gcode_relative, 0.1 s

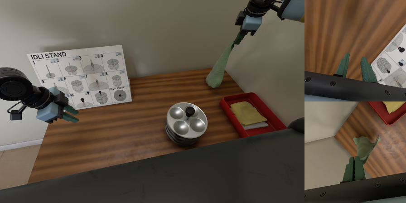R 601 -490 303, 22 -20 -96, -81 51 -29, 2. L 450 247 144, 5 -25 -97, 99 16 1, 29. Base. Camera 154 -14 566, 58 -12 -80, -20 -98 0

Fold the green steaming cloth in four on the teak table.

T1 G91 G1 X-1.6 Y4.2 Z10.2 A0.6 B0.2 C0.7 S3.6
